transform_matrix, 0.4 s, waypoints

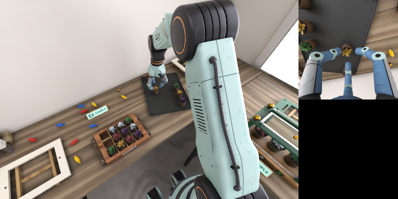R 504 -155 85, -1 1 -100, 67 74 0, 43, tips 0 -29 147, 25 14 146, -26 15 147. Base. Camera 40 170 657, 53 -33 -78, -52 -85 0
matrix: -0.739 0.674 -0.008 0.504 0.673 0.739 0.010 -0.155 0.012 0.002 -1.000 0.085; gripper: 0.043; thumb: 0.000 -0.029 0.147; index: 0.025 0.014 0.146; middle: -0.026 0.015 0.147
base: 0.000 0.000 0.000

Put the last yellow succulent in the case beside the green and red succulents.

matrix: -0.739 0.674 -0.003 0.509 0.674 0.739 0.004 -0.163 0.005 0.001 -1.000 0.082; gripper: 0.042; middle: -0.025 0.014 0.147
